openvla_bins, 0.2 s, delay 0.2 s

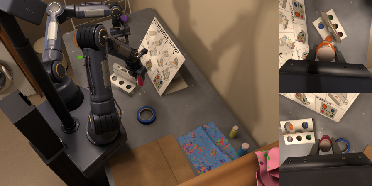R 5 -90 1373, 24 41 88, 78 46 -42, 32. L -99 -278 1483, 13 78 62, -97 24 -9, 47. Base. Camera 1250, -8 -60 -80

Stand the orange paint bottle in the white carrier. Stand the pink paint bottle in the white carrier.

94 119 143 128 128 128 68 129 132 136 131 154 162 103 128 128 128
